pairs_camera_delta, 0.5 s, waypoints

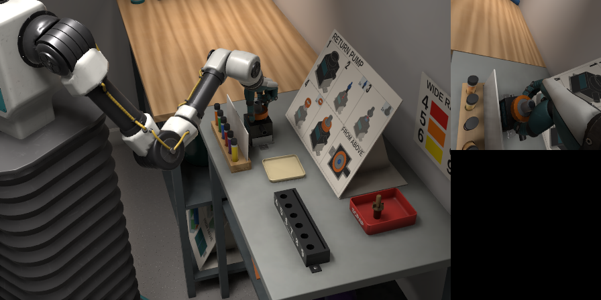R 91 -113 1888, 7 82 57, 43 -54 72, 61, tips 15 8 124, 24 84 125, 6 85 125, -10 40 66, -22 39 59. Base. Camera 1098, -6 -82 -58

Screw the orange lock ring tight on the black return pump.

position x=+1 y=+0 z=+0 rotation rx=-3.3 ry=-49.8 rz=-34.6 grip=+1 thumb thumb_x=+0 thumb_y=+0 thumb_z=+0 index index_x=+0 index_y=+0 index_z=+0 middle middle_x=+0 middle_y=+0 middle_z=+0 ring ring_x=+0 ring_y=+0 ring_z=+0 little little_x=+0 little_y=+0 little_z=+0 | base forward=+0 left=+0 turn_left=+0.0
